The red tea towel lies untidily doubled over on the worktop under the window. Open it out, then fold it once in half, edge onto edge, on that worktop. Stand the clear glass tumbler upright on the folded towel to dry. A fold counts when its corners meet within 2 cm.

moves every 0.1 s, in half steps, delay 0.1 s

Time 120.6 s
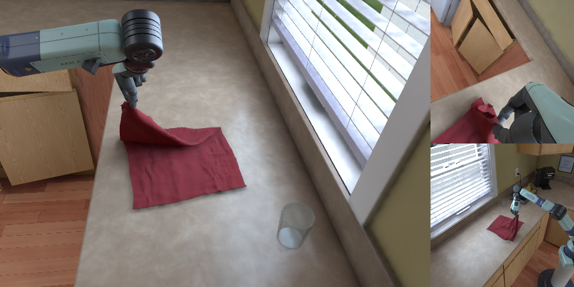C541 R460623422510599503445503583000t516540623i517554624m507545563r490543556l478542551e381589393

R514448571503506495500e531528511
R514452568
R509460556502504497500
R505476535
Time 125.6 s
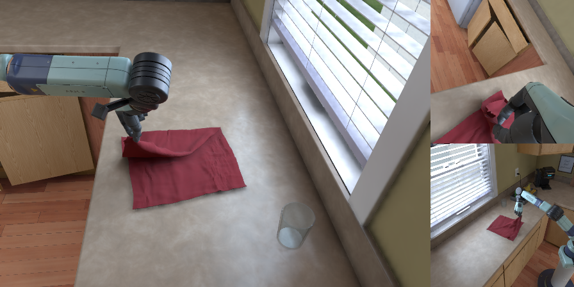C541 R463640404510599504434503575000t516540623i517554624m507545563r490543556l478542551e385593395

R510634432493470508500e551544500
R508632442495472509500e548548505
R506614457496476507500
R505590468497480505500
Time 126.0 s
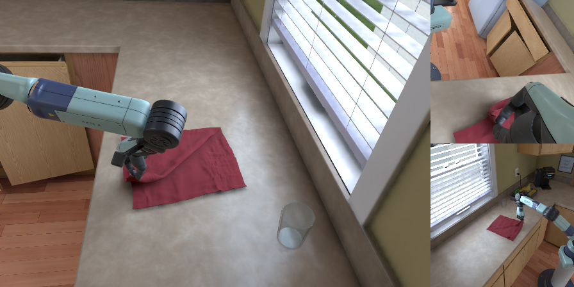C541 R465660393505600502423502564000t516540623i517554624m507545563r490543556l478542551e392599394

R502556480
hold
hold
hold
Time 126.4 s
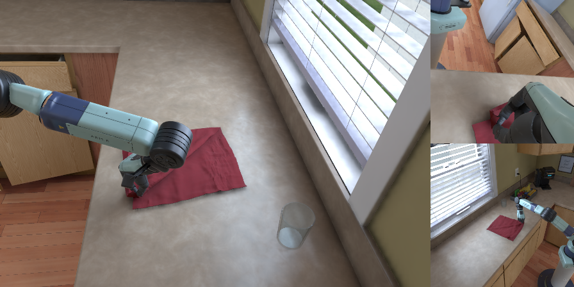C541 R465669390503600502419502558000t515540623i517554624m507545563r490543556l478542551e397603395

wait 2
R509508501
R516516500
R516516500t500505498i500495498m500500502r500499502l500499501
Rt500494500i499505500m500499504r500497506l501499503
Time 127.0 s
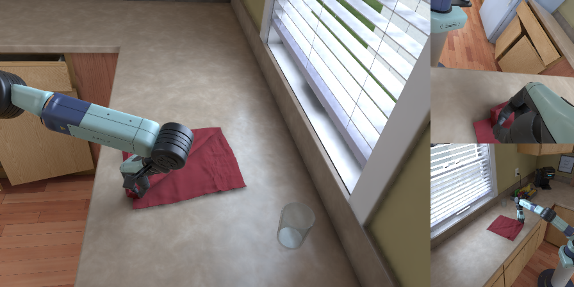C541 R466671390503600501419502558000t515540623i517554624m507545563r490543556l478542551e398604395

R504504500t500487501i498512501m500499509r500498509l501498507
Rt500486502i498514502m500499506r500498507l500498505
Rt500490502l500499502
Rt500496501i500504501m499500502r500500502l500500502
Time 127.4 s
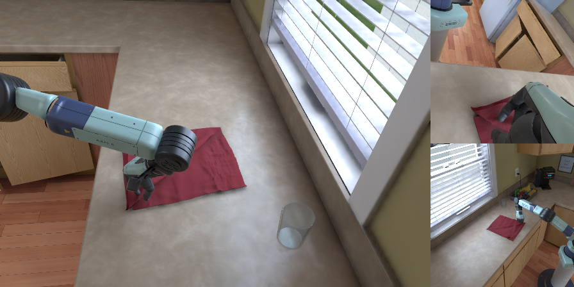C541 R467672390503600501419502558008t515530624i515564625m507543570r490541564l479540556e399606395

hold
Rm500500502
Rm500500502l500500501
Rm500500502l500500501
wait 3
R500496500
R500474500
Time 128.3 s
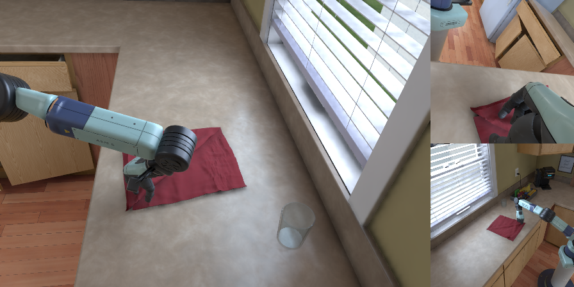C541 R467672390503600501419502558014t515526625i515568626m506543574r490541566l478540559e399606395

R503448502500502500500t500506500i500494500e493478475
R518428517504508498500e497474466
R534424538508518493500
R553444561515528490500t500505499i500493498
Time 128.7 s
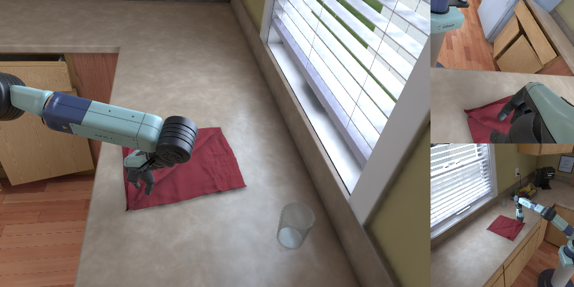C541 R469664391504600502420502560007t515531625i516563626m506543574r490541566l478540559e398603392

R567468576520536486500t500501500i500499500
R575488585522540485500e516522505
R579496592523542484500i500502500e514526515
R580500593523544484500e512532528
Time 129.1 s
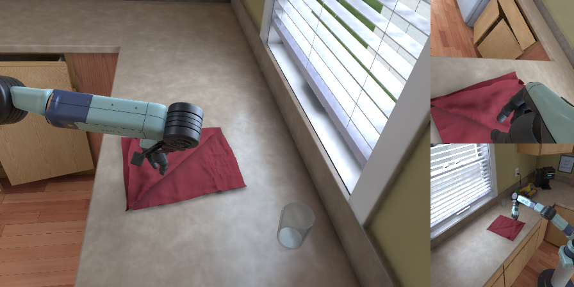C541 R479659403512599510432500574005t515532624i516561626m506543574r490541566l478540559e400604389

R582500594523544484500e508530530
R582504594524544482500e507534536
R581506596523542484500e506536538
R581520596520536486500e515552539
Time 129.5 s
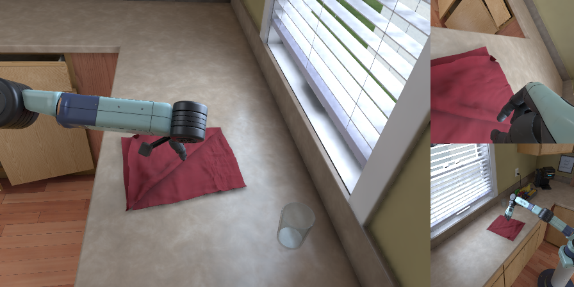C541 R492659418523596518451496587005t515532625i516561625m506543574r490541566l478540559e402609393

R580534593516528488500e528564528
R568544579
R554544559
R533532535502504497500
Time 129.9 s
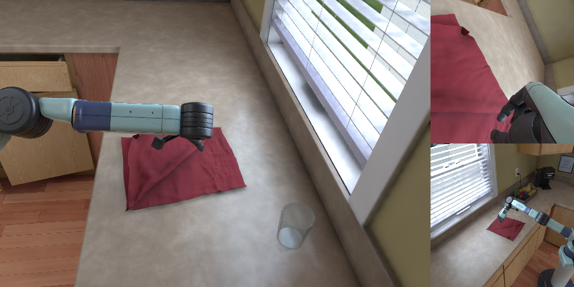C541 R504663432531593521463491593005t515532625i516561625m506543574r490541566l478540559e406618398

hold
R507508508
hold
hold
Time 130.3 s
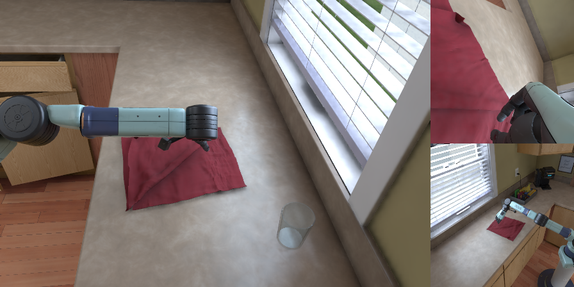C541 R507666435532592521464491593005t515532625i516561625m506543574r490541566l478540559e409623397

hold
R500516500
R498532499
R498542499
R498542499
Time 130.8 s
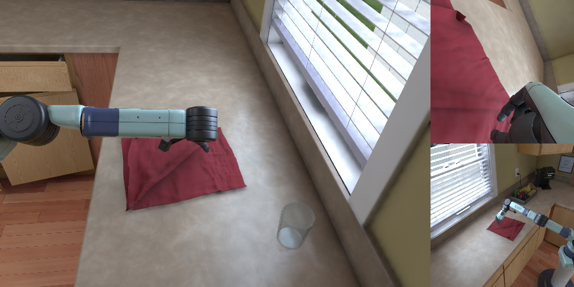C541 R507668435532592521464491593005t515532625i516561625m506543574r490541566l478540559e409623398

R500536500
R500528500
R500518500
Rt500497500i499503501
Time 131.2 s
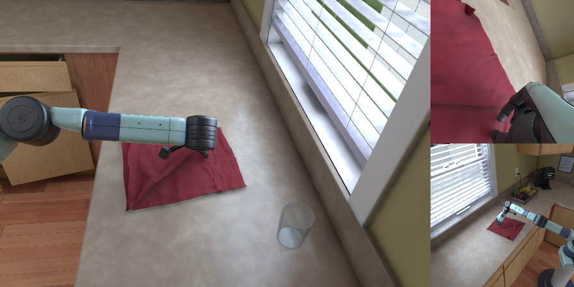C541 R507674435532592521464491593004t515532624i516561625m506543574r490541566l478540559e408625399

R501510503t501496500
R499510506498502499500t501493500i499505500
R500508507t502492501
R499508509496502500500t502490501i500505500
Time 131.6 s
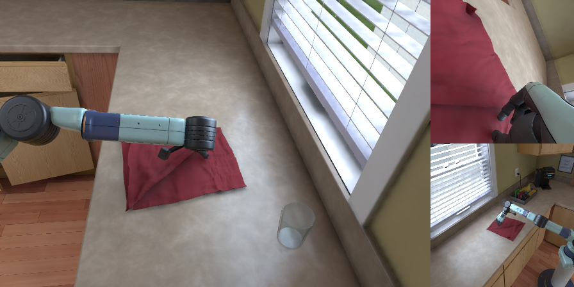C541 R506674435533592521465491593007t514531624i515563626m506543574r490541566l478540559e408625400

R499508509t502490501i500504500
R498508508t502487501i500506500
R498508508498502499500t503488501
R499508506498502499500t503486501i500506500
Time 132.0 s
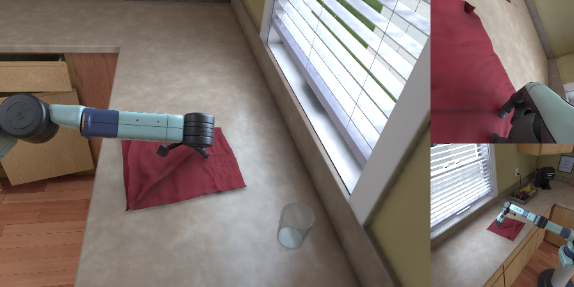C541 R506674437533592519465493594015t514525624i515568625m506543574r490541566l478540559e407624401

R499508506t503487501
R500508504497502501500t504486500i500505500
R499508506t504488500
R499508506497500501500t505487500i500505500
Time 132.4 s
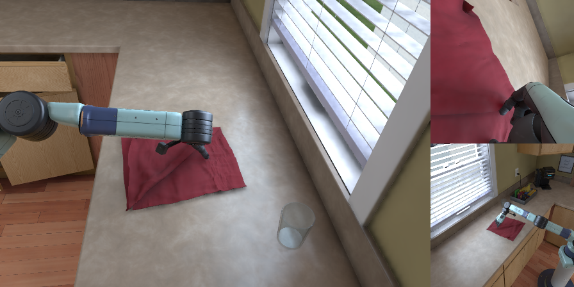C541 R505674438534592518466494594027t514517624i515574625m506543574r490541566l478540559e406624403

R499508506
R499508506t505489500i500505500
R499508506
R499508506t505490500i500505500
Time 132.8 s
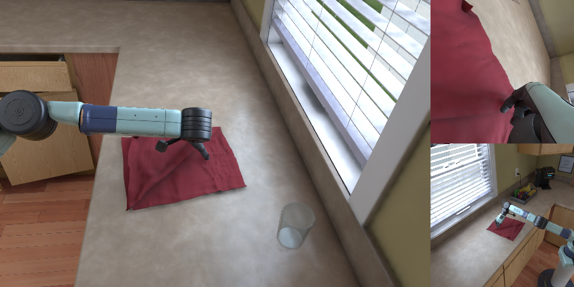C541 R505674439534592517466496594037t514509624i515579625m506543574r490541566l478540559e405624403

R497508505499502502500
R498508503t505495500
R499508502t504498501i500498500
Rt502509501i500492500m500500499r500500499
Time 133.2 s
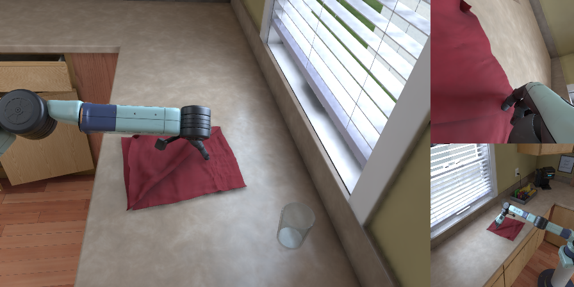C541 R505674441534593516466497594046t514502624i515584625m506543574r490541566l478540559e405624404

Rt502516501i501486499m500500497r500500497l501500498
Rt502520499i501485498
Rm500500497r500500497l501501497
Rt503511499m500500497r500500497
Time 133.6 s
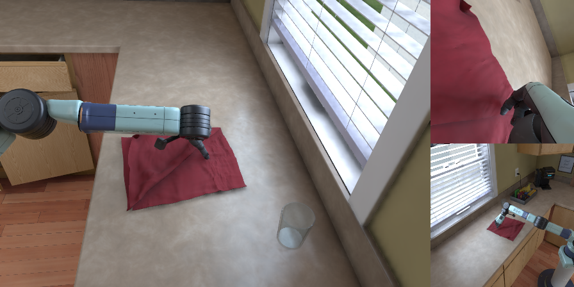C541 R505674440535593515467497594032t513511624i516571625m506543572r490541563l479540558e405624405

Ri500499501m500500497l500500498
Rt502504500m500500497r500500497l500500498
Ri499501501m500500497r500501498l500500498
Rm500501499r500501499l500500499
R500500500500500500500m500500501r500501501l500500501
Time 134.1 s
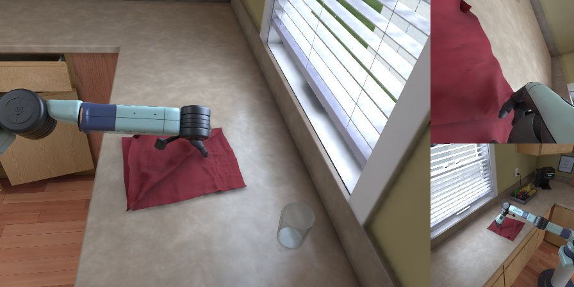C541 R505674440534593515467497594023t513517624i516567625m506543567r490541559l479540554e405624404

Rm500500502r500500502
Rm500500502
Ri500499500m500500502l501499501
Rr500500501
R500502500
R502504501t501496501i499506501m500500502r500500502l500500501
R501506503498500499500t501488501i499517501m500500502l500500502
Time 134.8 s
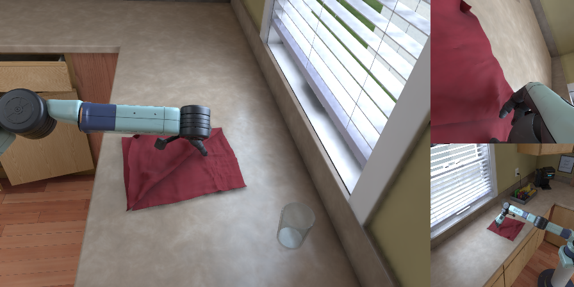C541 R505674440534593515467497594020t514520624i515568625m506543570r490541562l479539556e405624405

Rt501483501i499522501m500499503r500499503l500500503
Rt501482500i500520499m500500502r500499503l500500502
Rt503485500i501514499m500500503r500500502l500500502
Rt503489499i501509498m500501502r500500501
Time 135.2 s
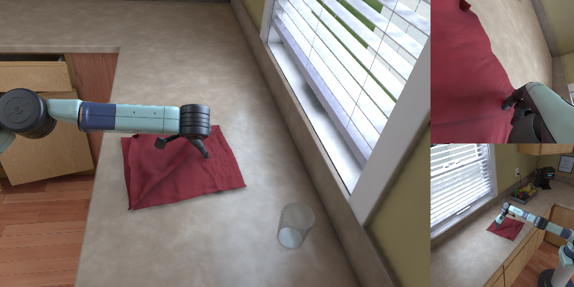C541 R505675441535593514467498594043t513507625i514588626m506543572r490540565l479539559e404624405

Rt504493499i501505499
R499504502t503500500i500499500
Rt502511501i500488502m500500498r500500499l500500498
R498504503t502519501i501480501m500500497r500500497l501500497
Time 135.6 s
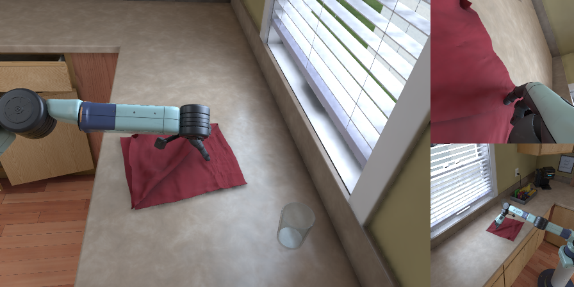C541 R505675441535593514467498594057t514498624i515596624m506544574r490540566l478539560e404624405

Rt502520501i501482501m500500497
R500506504m500500497r500500497l501501497
R500506504t502511499i500493499m500500497r500500497
Ri500494499m500500497l500500498
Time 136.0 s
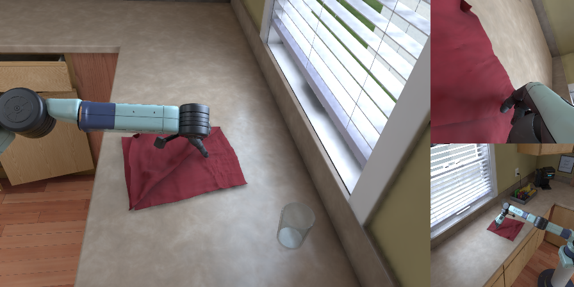C541 R504674441535592514467498594032t513514625i516578626m506544571r490540563l479540557e404624405

R499506506t502506499i500496499m500500497r500500497l500500498
R498506508i500499500m500500497r500501498
Ri500499500m500500499r499501499
Rt502503500m500500501r499501501l500500501
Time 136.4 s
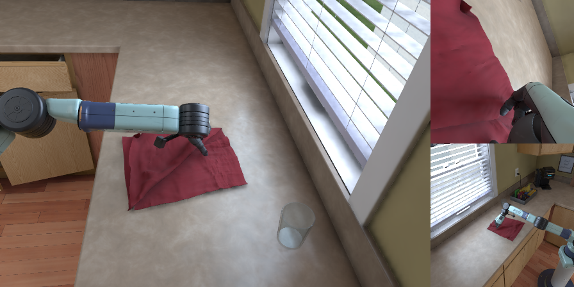C541 R504674442535593514467498594026t513517624i515573625m506544567r491540560l479540554e404624405

Rm500500503r500500502l500500502
Ri500501500m500500503r500500503l500499503
Rm500500503
Rt502502500r500500502
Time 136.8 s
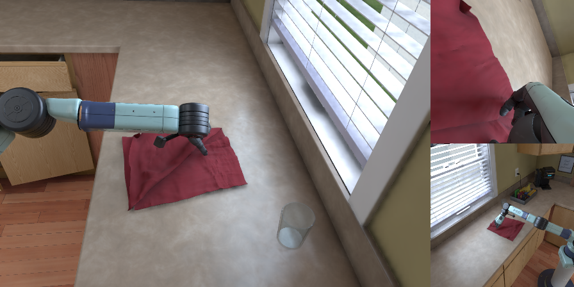C541 R504674442535593514467498594025t513518624i515572625m506544570r490541562l478540556e404624406

R499506502502500501500i500502501m500500502l501500501
R500504500507498504500t502495502i500508502m500500502r500500502l501500501
R501502498512496507500t502483502i500520502m500500502r500500502l500500502
Rt502478501i500524500m500500503r500500502l500500502
Rt503476498i500519498m500500502r500500502
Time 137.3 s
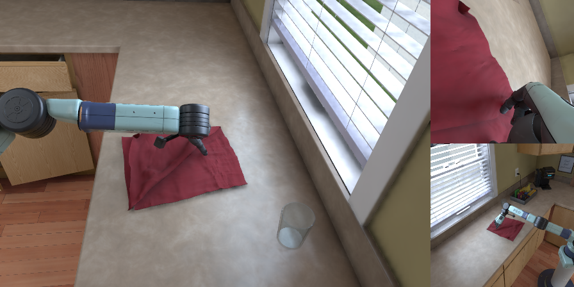C541 R504674442534593517466496594032t513515625i515581627m506543572r490541564l479539558e405624405

Rt504481497
Rt505487497
Rt506491498
R500504500
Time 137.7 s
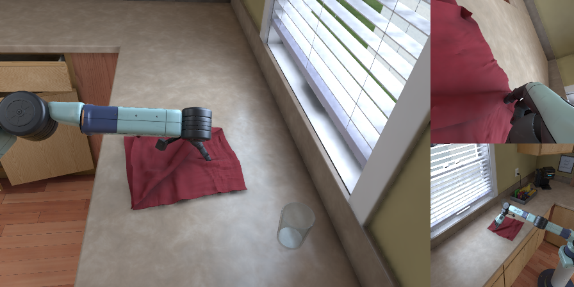C541 R504674442532593519465493593067t513490623i515600625m506543574r490541566l479539559e406624403

Rt503500500i500495501
R500504500500500500500t502514504i501485503m500500498r500500498l500500498
Rt501525505i501475502m500500497r500500497
Rt502527505i501477500m500500497l501500497
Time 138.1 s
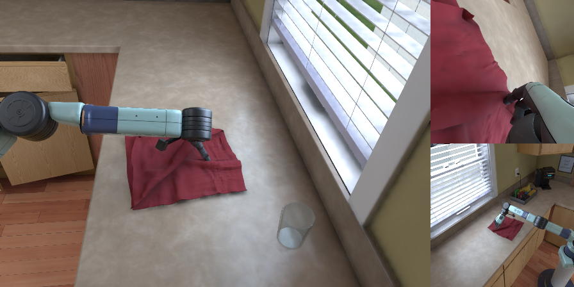C541 R504674442533593519465493593067t514487623i515595626m506544574r490541566l479539559e406625403

Rt502514503i500492499m500500497r500500497
Rt504509501i500491497m500500497r500500497l501501498
R501508503500500500500t504511498i500496498m500500497l501500498
Rt504509498i500498499m500500497r500500497l500500498
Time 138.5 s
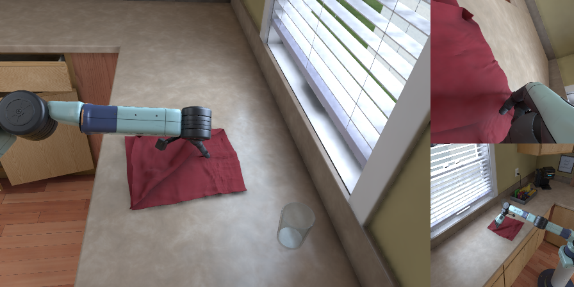C541 R504674442533593519465494594039t511505627i516575626m506544570r490540562l479540556e405624404

Rt504505498i499504500m500500497l500500498
Rt504501499r499501499l500501499
Rt504503500i500501500m500500501l500501501
Ri500499500m500500503r500501502l500500502
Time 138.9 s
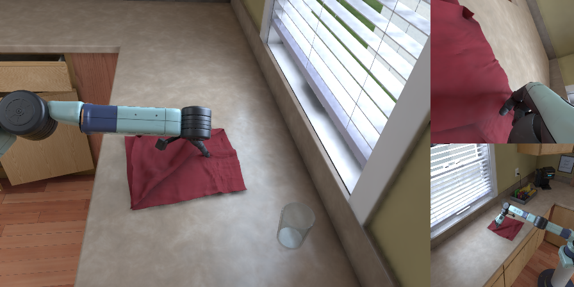C541 R505674442534592518465494594034t511510624i515574625m506544566r490540559l479540554e405624404

Rr500500503l500499502
Rm500500503l500499502
Rt504503500r500499502
Rm500500502r500500502l501500502
Ri500501500m500500502
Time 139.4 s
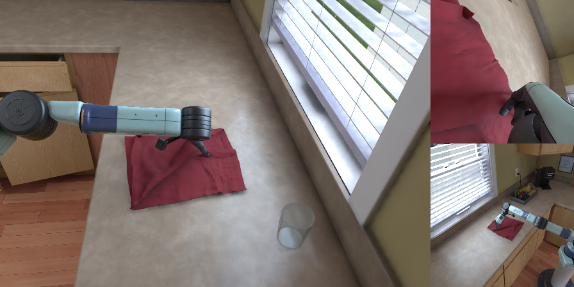C541 R505674442534592518465494594033t511510624i515573625m506543571r490540563l478539557e405624404

hold
R499504502r500500501
R499500502t504502500i500503500m500500501l500500501
R499496502t504500500i500507500m500500502r500499501
R499486502i500510500r500500502l500500502
R500476500t503499500
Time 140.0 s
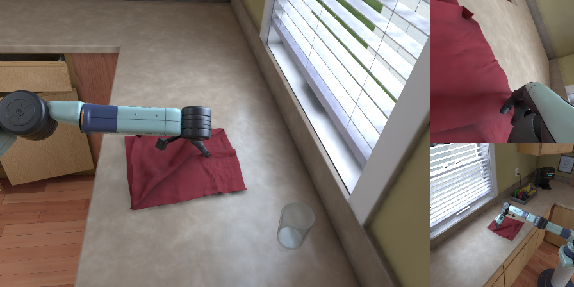C541 R504674442533593518465494594036t513510624i515578625m506543573r490540565l479539559e405624404

R500462500r500500501
R500456500
R500464500
hold
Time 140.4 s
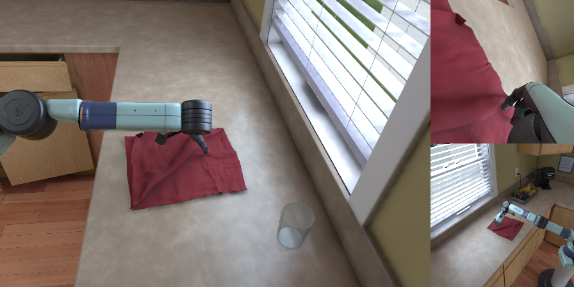C541 R504669442533593519465494594039t515509624i515584625m506543574r490540566l479539560e406623403

hold
hold
hold
hold
Re499506506
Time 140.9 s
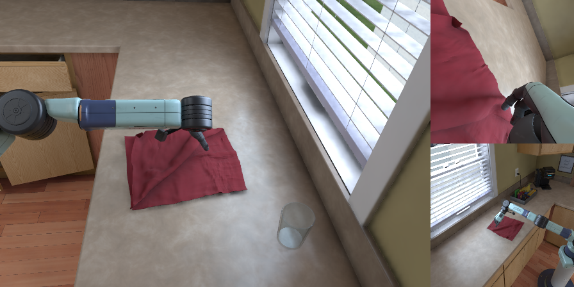C541 R504667442533593519465494594039t515509624i515584625m506543574r490540566l479539560e406623402

Re501518514
Re501528522
Re502536524
Re502540524
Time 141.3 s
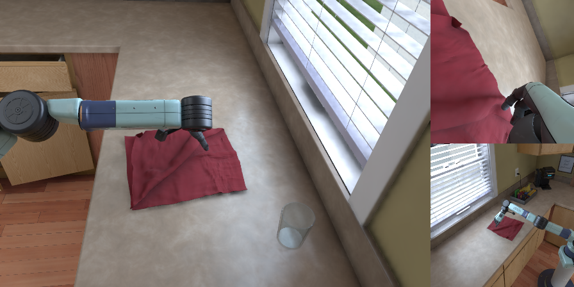C541 R504667442533593519465494594039t515509624i515584625m506543574r490540566l479539560e406624404

Re503544523
Re504546521
R499498502500502500500t500506500i500495500e504544521
R493494500500508500500t500504500i500497500e489528531
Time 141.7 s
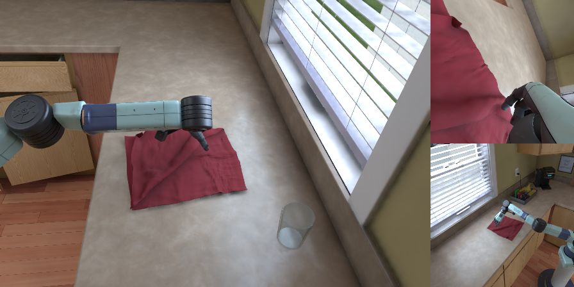C541 R504667442533593518465494594039t515509624i515584625m506543574r490540566l479539560e406631407

R486488501503518499500t501516499i501485499m500500498r500500498l500500498
R474480501504530500500t500504500i500495500m500500501r499500500l500499500
R464472502507540500500t500503500i500495500m500500501r499500500
R458468501507546500500t499501501i499499501m500500501r500500501l500500501
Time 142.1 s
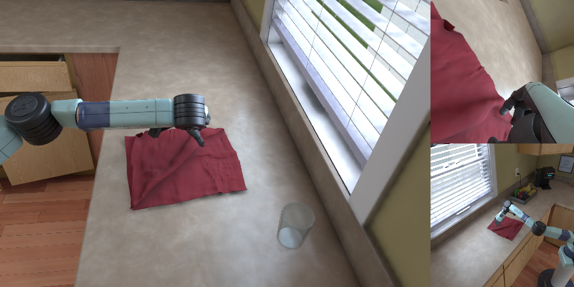C541 R502665442535592516475492597024t516520624i516574625m506543574r490540565l479539559e402633413

R454466499508548498500t500513498i501486498m500500499r500500499l500501499
R454466499508550498500t500502500i500498500m500501500r501500500l501500500
R454464499510550499500m500500501
R453466501509552501500t500495501m500500501r500500501
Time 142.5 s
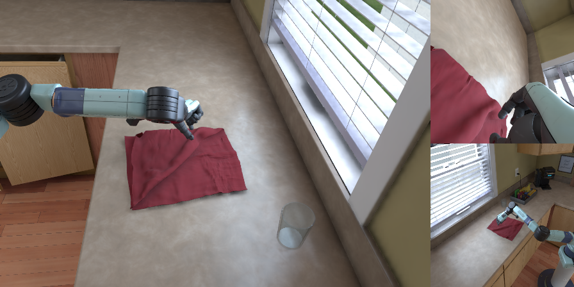C541 R496660442539591511501488599015t515525624i516568625m506544574r490540566l479539559e388629425

R453464501509552501500
R452470502510550499500e405496552
R451474501513550498500e403502548
R443484502518548497500e398506548
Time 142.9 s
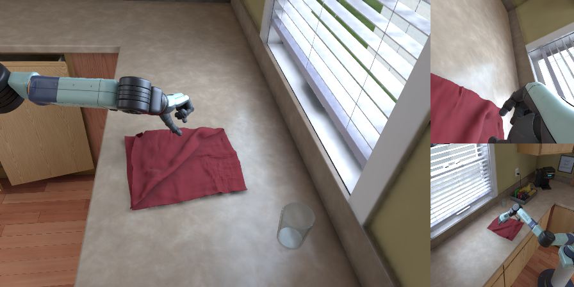C541 R488654442541591505527482594021t515521624i515572625m506543575r490540566l479539560e373626434

R439492502521546496500
R435500501525544496500
R432504502526544494500e383498530
R432506502526544494500e378484519
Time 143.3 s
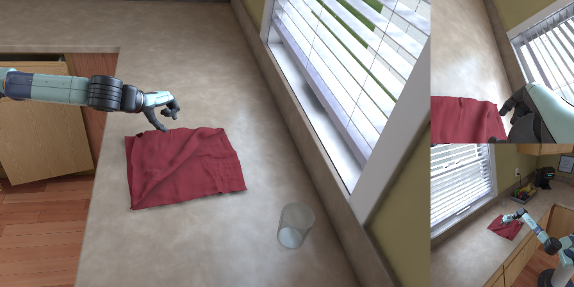C541 R479653442544589505549471582021t515521624i515572625m506543575r490540566l479539560e357627441

R432508502526542494500e376488514
R432508502526542494500
R432508502527542493500e383532518
R431508504529544494500e384546516
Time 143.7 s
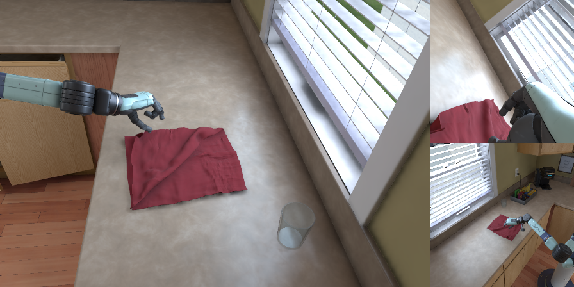C541 R469654443549587508565458563021t515521624i515572625m506543575r490540566l479539560e338625444

R431508504529544494500e385548512
R432506502529544494500e384538500
R432506502526542494500e385526491
R432510502526542494500
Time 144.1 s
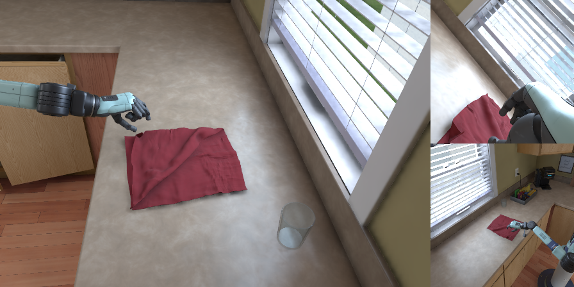C541 R458655443553584509576448539021t515521624i515572625m506543575r490540566l479539560e320632445

R435516504524540495500
R450526503519532495500e421526484
R467534502514522496500e450552499
R481530501e475556507
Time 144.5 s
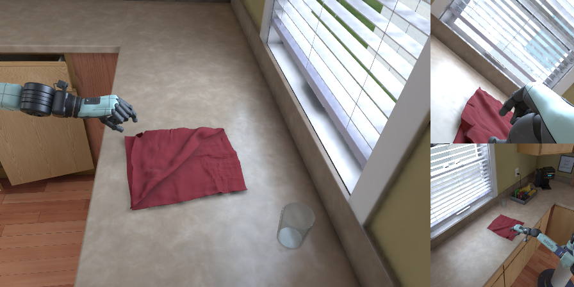C541 R449658443557582509580442516021t515521624i515572625m506543575r490540566l479539560e304634443

R491520499e490538506
hold
R500504500
hold
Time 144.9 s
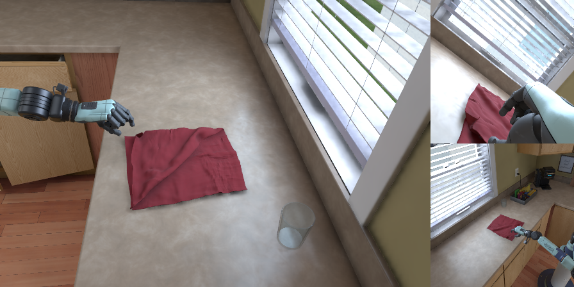C541 R447661443558581508580441512021t515521624i515572625m506543575r490540566l479539560e301641443

hold
R507516504e506494501
R515532506e512492503
R520546509e520494505
R525550510e526498508
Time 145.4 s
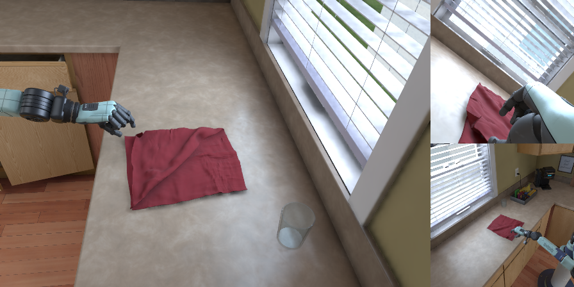C541 R448663444558581508580441512021t515521624i515572625m506543575r490540566l479539560e302641444

R530542508e532494509
R537530508e539486509
R543518506e545474505
R544508507e549468503
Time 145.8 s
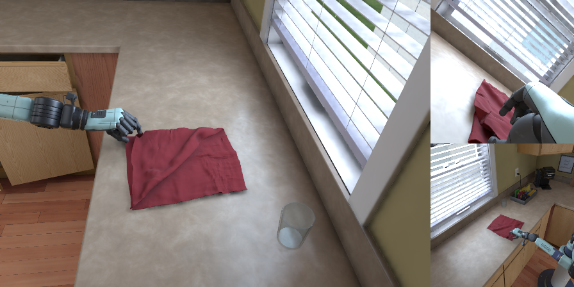C541 R453669445558581508580442512021t515521624i515572625m506543575r490540566l479539560e306640445

R543502506e546474504
R538500506t500501500e539486504
R526500503t500506499i500496499m500500499r500500499l500500499e526496503
R511502502501498498500t500505500i500496500r500500499l500501500e512502503
